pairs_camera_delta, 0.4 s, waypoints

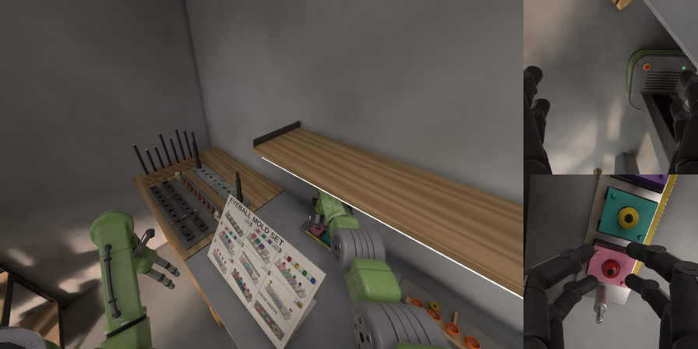R 280 222 830, 12 83 54, -47 53 -71, 29, tips 18 -23 146, 18 23 147, -18 23 147, -18 -22 146. L -353 329 586, 0 80 59, 100 4 -6, 126, tips 18 74 147, 18 -74 147, -18 -74 147, -18 74 147. Base. Camera 749, 0 -80 -59

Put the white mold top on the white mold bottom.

R: position x=+15 y=+20 z=-29 rotation rx=+0.0 ry=+1.6 rz=+5.1 grip=+1 thumb thumb_x=+0 thumb_y=-2 thumb_z=+0 index index_x=+0 index_y=+2 index_z=+0 middle middle_x=+0 middle_y=+1 middle_z=+0 ring ring_x=+0 ring_y=-2 ring_z=+1 | L: position x=+0 y=+0 z=+0 rotation rx=+0.0 ry=+0.0 rz=+0.1 | base forward=+0 left=+0 turn_left=+0.0
